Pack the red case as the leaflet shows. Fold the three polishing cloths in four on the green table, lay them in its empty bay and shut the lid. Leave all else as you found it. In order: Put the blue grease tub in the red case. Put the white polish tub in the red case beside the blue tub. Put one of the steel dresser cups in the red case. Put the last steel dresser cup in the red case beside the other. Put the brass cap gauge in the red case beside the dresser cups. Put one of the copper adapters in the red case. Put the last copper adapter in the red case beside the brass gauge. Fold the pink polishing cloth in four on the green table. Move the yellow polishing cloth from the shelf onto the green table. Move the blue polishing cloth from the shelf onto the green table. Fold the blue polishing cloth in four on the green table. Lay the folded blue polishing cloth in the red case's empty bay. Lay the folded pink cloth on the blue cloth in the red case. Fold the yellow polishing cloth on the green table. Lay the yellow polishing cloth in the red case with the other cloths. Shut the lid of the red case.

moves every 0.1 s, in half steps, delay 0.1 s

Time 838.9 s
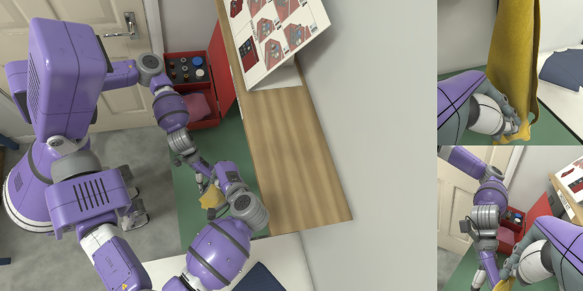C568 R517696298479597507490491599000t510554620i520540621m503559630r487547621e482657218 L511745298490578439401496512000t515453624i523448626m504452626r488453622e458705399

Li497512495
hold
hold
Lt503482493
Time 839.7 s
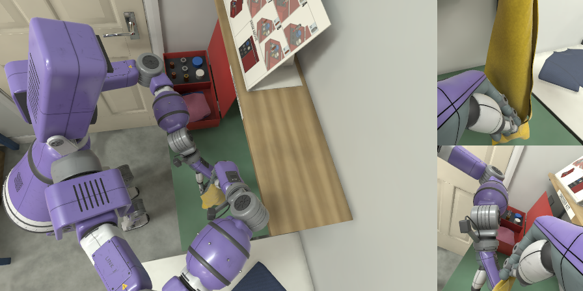C568 R517696298479597507490491599000t510554620i520540621m503559630r487547621e482657218 L511745298490578439401496512000t514452624i522448626m503452626r488453622e458705399

hold
hold
hold
hold
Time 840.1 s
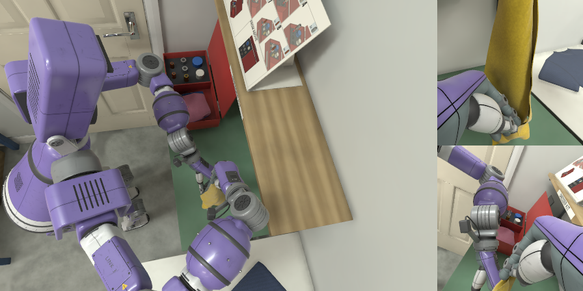C568 R517696298479597507490491599000t510554620i520540621m503559630r487547621e482657218 L511745298490578439401496512000t514452624i522448626m503452626r488453622e458705399

hold
hold
R500500500498502501500 L501498502502500499500
R498502501 L500498506
R498504499498504501500 L497496513502500501500
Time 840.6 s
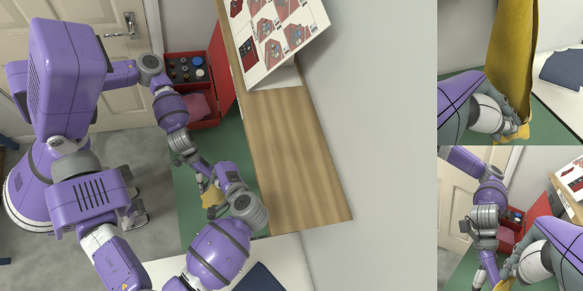C568 R517696298479598506491492599000t510554620i520540621m503559630r487547621e482657218 L511745299490579439401496511000t514452624i522448626m503452626r488453622e458705399

R498504499496508501500 L496494517503500503500
R497504497496508499500 L495494520505502503500
R497506497496508499500 L495494522505502503500
R495508497496508501500 L495494522505500503500
